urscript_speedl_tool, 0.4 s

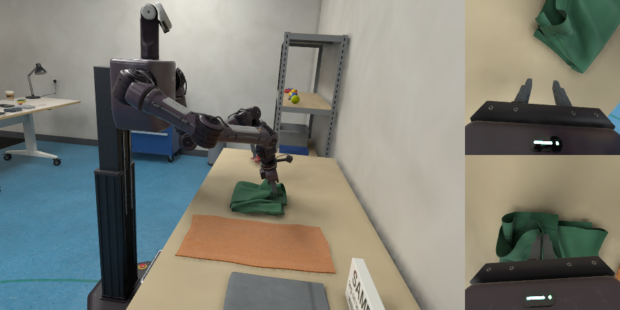R 218 545 1291, 30 93 22, 5 22 -97, 3. L 166 466 1547, 22 94 -25, -93 13 -35, 42. Base. Camera 1417, 2 29 96, 100 -6 0

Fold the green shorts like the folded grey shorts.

speedl(in_tool([0.006, 0.037, 0.049, 0.20, 0.00, 0.37]), a=5) # right
rq_move(254) # right
speedl(in_tool([0.000, 0.000, 0.000, 0.00, 0.00, 0.00]), a=5) # left
rq_move(157) # left
set_base([0.000, 0.000, 0.000])
